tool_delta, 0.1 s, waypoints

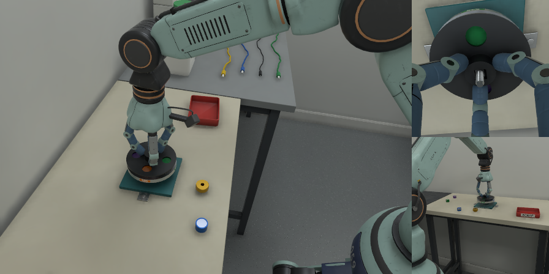R -83 475 491, -1 100 0, -71 0 -70, 30, tips 0 -23 147, 20 12 147, -20 11 147. Camera 547, 5 65 76, 100 -8 0

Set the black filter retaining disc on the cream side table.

R500500500500500500483t500511494i485491491m515492492
